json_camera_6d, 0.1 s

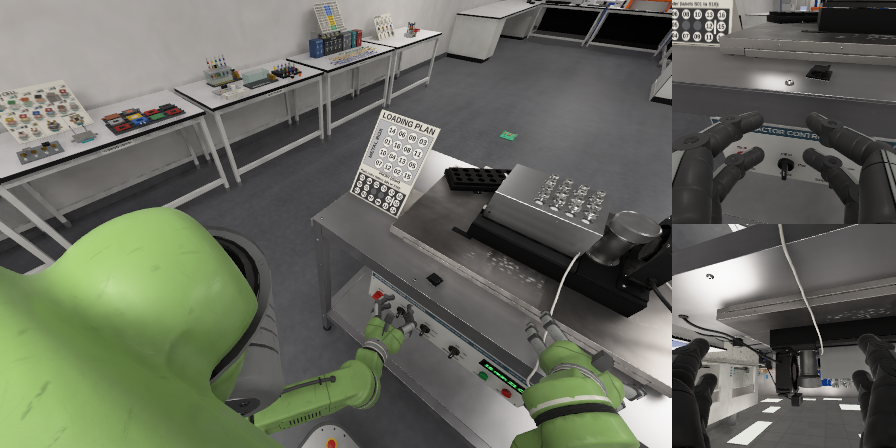R 440 238 469, 69 9 72, -53 -61 59, 126, tips 18 -74 147, 18 74 147, -18 74 147, -18 -74 147. L 175 235 728, 52 -38 77, 84 40 -37, 36, tips 18 26 147, 18 -26 147, -18 -26 147, -18 26 146. Base. Head 42 46. Camera 1681, 0 -69 -72
{"right": {"position": [0.440, 0.238, 0.469], "rotation": [-0.488, 0.787, 0.378, -0.531, -0.611, 0.587], "gripper": 0.126, "thumb": [0.018, -0.074, 0.147], "index": [0.018, 0.074, 0.147], "middle": [-0.018, 0.074, 0.147], "ring": [-0.018, -0.074, 0.147]}, "left": {"position": [0.175, 0.235, 0.728], "rotation": [0.164, -0.833, -0.528, 0.840, 0.399, -0.368], "gripper": 0.036, "thumb": [0.018, 0.026, 0.147], "index": [0.018, -0.026, 0.147], "middle": [-0.018, -0.026, 0.147], "ring": [-0.018, 0.026, 0.146]}, "base": [0.000, 0.000, 0.000], "head": [0.732, 0.803]}

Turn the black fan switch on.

{"right": {"position": [0.439, 0.238, 0.469], "rotation": [-0.488, 0.787, 0.379, -0.531, -0.611, 0.587], "gripper": 0.126, "thumb": [0.018, -0.074, 0.147], "index": [0.018, 0.074, 0.147], "middle": [-0.018, 0.074, 0.147], "ring": [-0.018, -0.074, 0.147]}, "left": {"position": [0.174, 0.268, 0.771], "rotation": [0.109, -0.795, -0.596, 0.840, 0.395, -0.372], "gripper": 0.036, "thumb": [0.018, 0.026, 0.147], "index": [0.018, -0.026, 0.147], "middle": [-0.018, -0.026, 0.146], "ring": [-0.018, 0.026, 0.146]}, "base": [0.000, 0.000, 0.000], "head": [0.732, 0.803]}
